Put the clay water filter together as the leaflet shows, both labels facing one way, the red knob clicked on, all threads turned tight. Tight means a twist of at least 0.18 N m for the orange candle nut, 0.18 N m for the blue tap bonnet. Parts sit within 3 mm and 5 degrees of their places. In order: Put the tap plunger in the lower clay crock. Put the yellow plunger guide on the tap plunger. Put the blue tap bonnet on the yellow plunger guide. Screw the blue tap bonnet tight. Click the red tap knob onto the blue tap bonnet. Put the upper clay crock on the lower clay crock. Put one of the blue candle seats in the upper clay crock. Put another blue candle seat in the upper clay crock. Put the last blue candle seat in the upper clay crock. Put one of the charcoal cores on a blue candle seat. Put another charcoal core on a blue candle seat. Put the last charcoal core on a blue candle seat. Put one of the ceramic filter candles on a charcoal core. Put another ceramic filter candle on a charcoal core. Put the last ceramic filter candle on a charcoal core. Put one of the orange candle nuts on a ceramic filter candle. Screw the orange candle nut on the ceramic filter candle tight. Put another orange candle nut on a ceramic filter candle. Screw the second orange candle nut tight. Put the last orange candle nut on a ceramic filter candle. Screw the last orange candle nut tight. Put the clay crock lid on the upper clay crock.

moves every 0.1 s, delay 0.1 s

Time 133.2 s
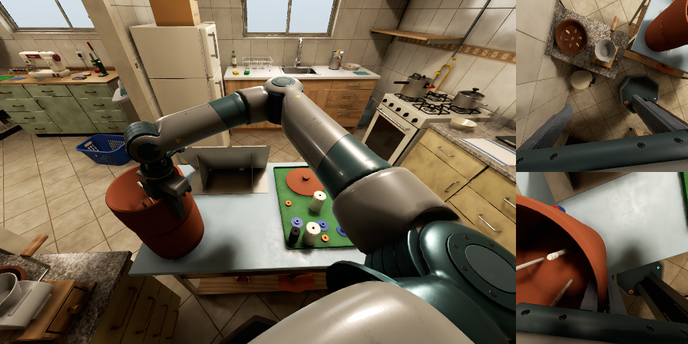C543 R436617325496600498590502457011e514542365 L354549235500600500586500551128e369494151 E469543

hold
hold
hold
R500492501503500506500
R500492501502500505500
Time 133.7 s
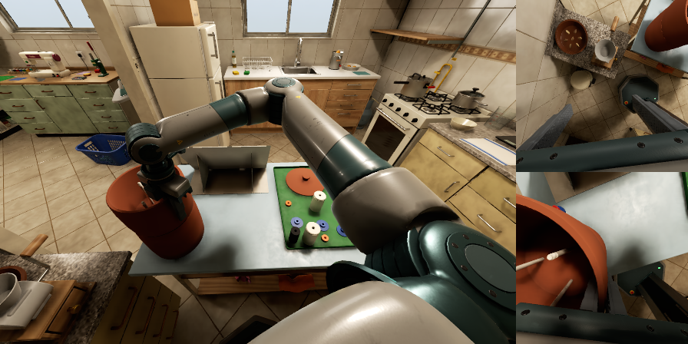C543 R436617325496600498590503457011e515542365 L354549235500600500586500551128e369494151 E469543

hold
R500494501502500505500
R500495501503500506500
hold
R501494501504500507500
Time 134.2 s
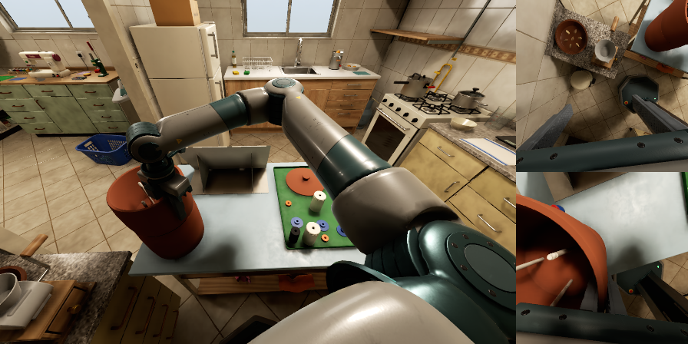C543 R436618325496600497590502457011e515542365 L354549235500600500586500551128e369494151 E469543

hold
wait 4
R500494500
hold
hold
hold
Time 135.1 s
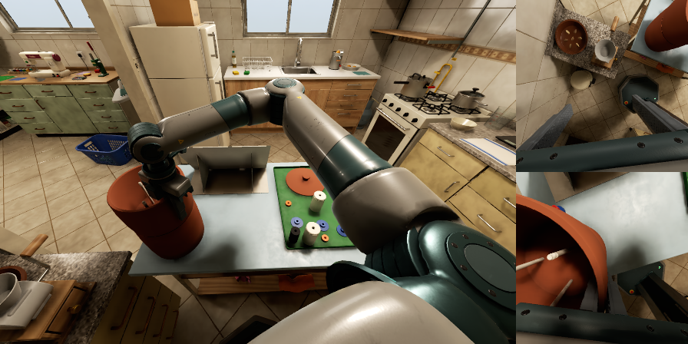C543 R436618325495600498590503457011e515543365 L354549235500600500586500551128e369494151 E469543

R500495500503500505500
R500495500502500504500
hold
hold
hold
hold
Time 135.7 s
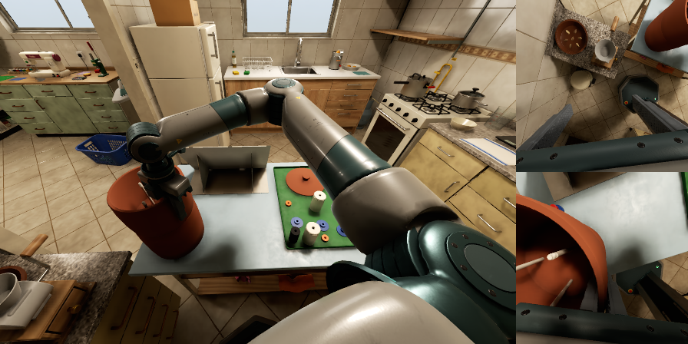C543 R436618325497600497590502457011e515543365 L354549235500600500586500551128e369494151 E469543

R502493499
hold
hold
R501493500503500505500
hold
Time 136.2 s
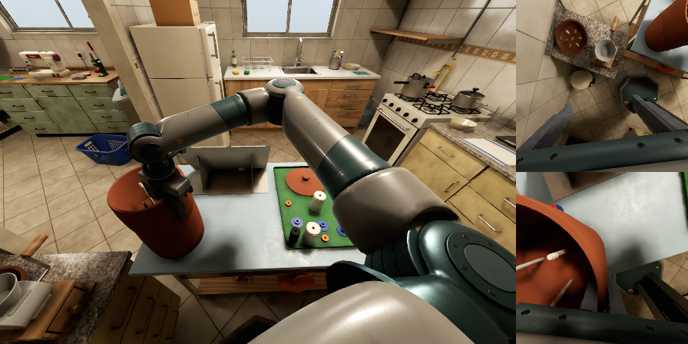C543 R437618325496600497590502457011e515543365 L354549235500600500586500551128e369494151 E469543

hold
R500499500500500500525
hold
hold
hold
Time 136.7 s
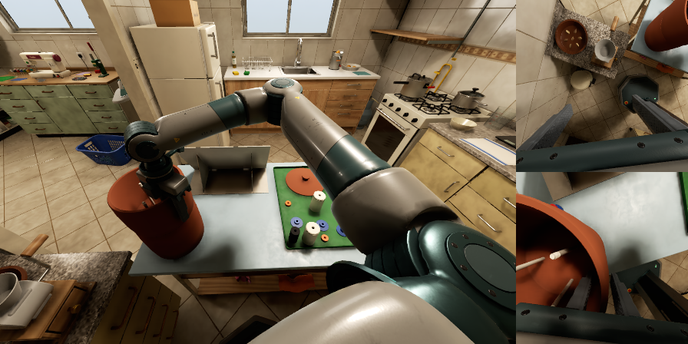C543 R436617325498600496590500457036e514543365 L354549235500600500586500551128e369494152 E469543

hold
hold
R502493500
R501482500
R500463501
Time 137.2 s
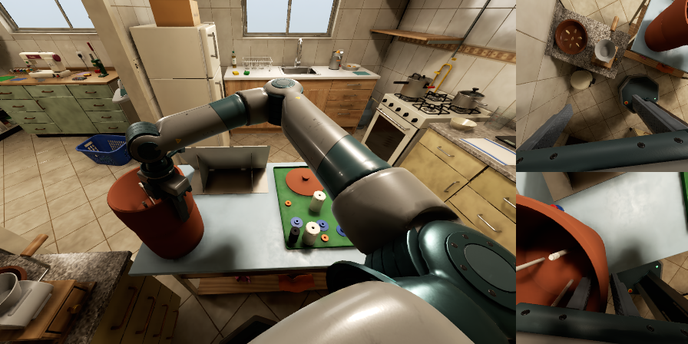C543 R436617325497600496590501457036e514543365 L353549235500600500586500551128e369494152 E469543

R500445501
R504430502
R510422504
R525434512
R545460525
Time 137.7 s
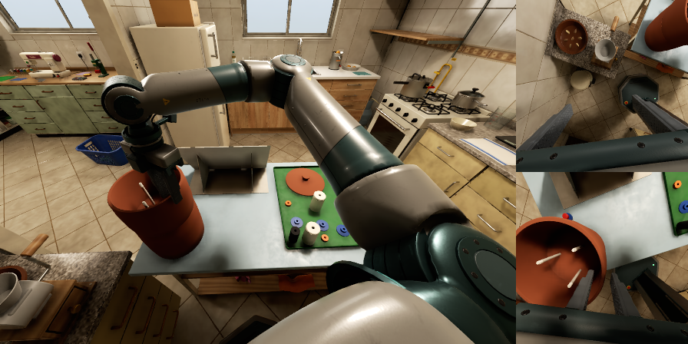C543 R437592327497600497590502457036e516530364 L354549235500600500586500551128e369494152 E469543

R563489536500500500500
R572510541
R575522540
R575530534501500499500e578523506
R575534529e579525501
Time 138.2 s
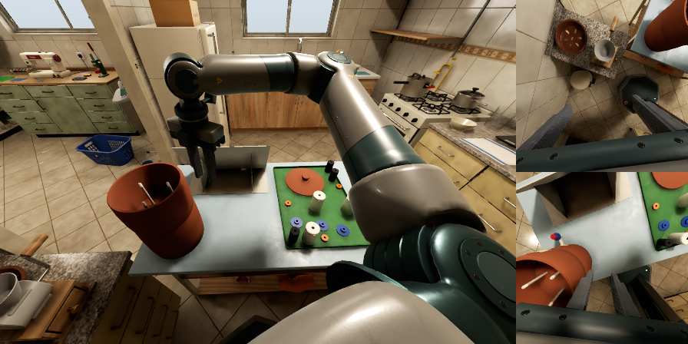C543 R462590341496600497590502457036e542529368 L353548235500600500586500551128e368494152 E469543

R575536524e578525495
R576537521e580528490
R577537519501500499500e579528484
R578538517e577527478
R578538514e578524471
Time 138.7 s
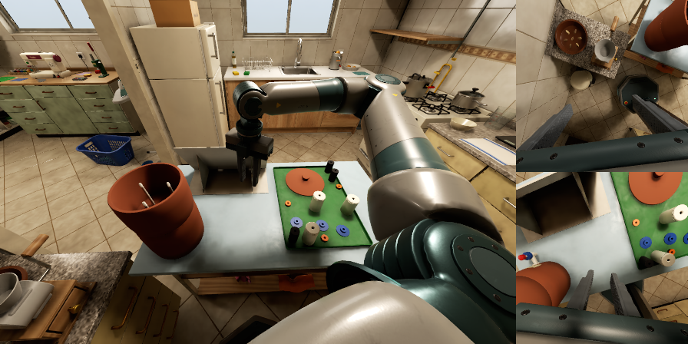C543 R493606351496600498590502457036e576541366 L353549235500600500586500551128e368495152 E469543

R578538510e576522465
R578538505501500499500
R579537501
R579537497
R579537495501500499500
